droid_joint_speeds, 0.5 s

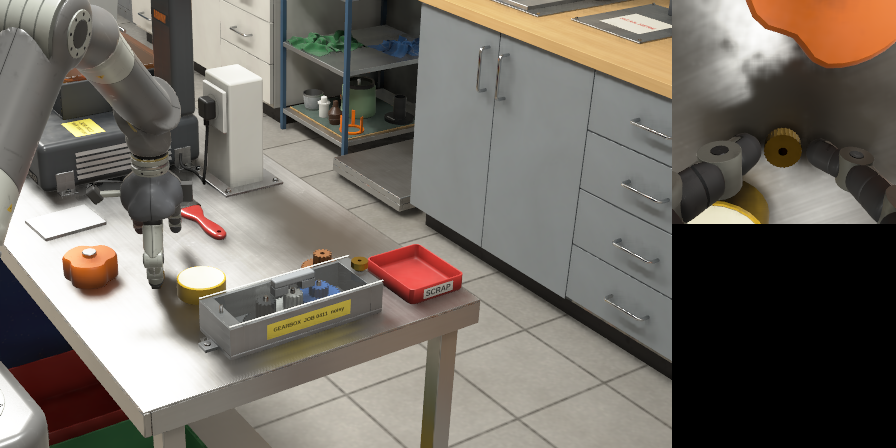R joints -26 34 12 98 -25 58 -32, 523 330 26, 0 0 -100, 51 86 0, 32, tips 0 -29 176, 30 124 157, 0 26 178, -30 124 157. Torso joints 741. Camera -233 -1142 919, 55 71 -44, 80 -60 2

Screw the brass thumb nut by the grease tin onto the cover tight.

[0.00, 0.00, 0.00, 0.00, 0.00, 0.00, 0.00, 0.86, 0.000, 0.010, -0.001, 0.000, 0.001, 0.000, 0.000, -0.012, -0.002, 0.000, 0.001, 0.001, 0.000]
